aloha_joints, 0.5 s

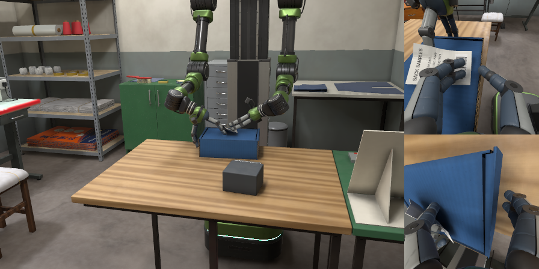R joints 5 13 69 64 -94 79, 527 -102 866, -2 43 -90, 5 -90 -43, 118, tips 0 -70 145, 12 66 146, -12 66 147. L joints -5 0 80 58 -109 -10, 427 -15 902, 20 -87 -45, -98 -16 -14, 23, tips 0 21 145, 12 -20 146, -12 -18 145. Torso joints 739. Base. Camera 1974 222 1344, -93 -23 -30, -23 97 -2
[-0.081, 0.005, 1.397, 1.020, -1.905, -0.172, 0.18, 0.000, 0.021, 0.145, 0.012, -0.020, 0.146, -0.012, -0.018, 0.145, 0.087, 0.230, 1.198, 1.122, -1.633, 1.378, 0.94, 0.000, -0.070, 0.145, 0.012, 0.066, 0.146, -0.012, 0.066, 0.147, 0.739, 0.000, 0.000, 0.000]

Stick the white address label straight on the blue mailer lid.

[-0.087, -0.008, 1.407, 1.016, -1.901, -0.168, 0.22, 0.000, 0.022, 0.146, 0.012, -0.021, 0.146, -0.012, -0.026, 0.146, 0.077, 0.228, 1.199, 1.102, -1.623, 1.383, 0.81, 0.000, -0.061, 0.147, 0.012, 0.066, 0.146, -0.012, 0.066, 0.147, 0.739, 0.000, 0.000, 0.000]
